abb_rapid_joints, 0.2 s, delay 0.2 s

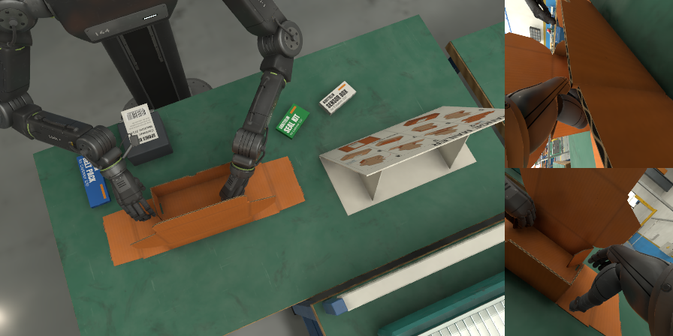R joints 7 34 -34 122 3 -61 50, 470 -127 875, 25 18 -95, 97 3 26, 75, tips 13 -4 104, 18 84 105, 3 83 105, -10 84 102, -23 82 89. L joints 32 32 -53 90 41 -40 -42, 561 97 815, 52 13 -84, -25 97 -1, 0, tips 14 -31 104, 17 -40 103, 4 -41 103, -10 -42 100, -23 -47 91. Torso joints 763. Base. Camera 801 36 1927, -28 12 -95, 38 93 0
T_ROB_R: MoveAbsJ [6.8,34.4,-34.4,122.3,2.6,-61.2,50.4], vmax, fine, tool0;
T_ROB_R: g_MoveTo 74.9;
T_ROB_R: Set_thumb [12.5,-4.1,104.2];
T_ROB_R: Set_index [17.7,83.6,105.1];
T_ROB_R: Set_middle [3.4,83.2,105.1];
T_ROB_R: Set_ring [-10.4,84.1,102.5];
T_ROB_R: Set_little [-23.5,82.1,88.9];
T_ROB_L: MoveAbsJ [32.1,31.7,-53.0,89.8,40.7,-40.0,-42.3], vmax, fine, tool0;
T_ROB_L: g_MoveTo 0.0;
T_ROB_L: Set_thumb [13.6,-31.0,103.5];
T_ROB_L: Set_index [16.5,-40.3,103.4];
T_ROB_L: Set_middle [4.2,-41.1,103.1];
T_ROB_L: Set_ring [-10.0,-41.8,100.4];
T_ROB_L: Set_little [-22.5,-47.1,91.3];
Set_torso [763.3];
Set_base [0.0,0.0,0.0];

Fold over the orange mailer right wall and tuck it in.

T_ROB_R: MoveAbsJ [16.8,50.1,-36.3,110.9,28.9,-49.3,31.7], vmax, fine, tool0;
T_ROB_R: g_MoveTo 80.6;
T_ROB_R: Set_thumb [12.4,-10.8,102.9];
T_ROB_R: Set_index [17.8,89.3,104.0];
T_ROB_R: Set_middle [3.3,89.4,105.1];
T_ROB_R: Set_ring [-10.5,90.3,102.5];
T_ROB_R: Set_little [-23.5,87.8,85.5];
T_ROB_L: MoveAbsJ [32.1,31.0,-53.8,87.1,41.7,-38.8,-43.7], vmax, fine, tool0;
T_ROB_L: Set_thumb [16.9,-58.5,89.4];
T_ROB_L: Set_index [16.6,-28.9,97.0];
T_ROB_L: Set_middle [4.2,-37.2,100.8];
T_ROB_L: Set_ring [-10.0,-41.6,100.3];
T_ROB_L: Set_little [-22.6,-47.1,91.2];
Set_torso [762.1];
Set_base [0.0,-0.1,0.0];
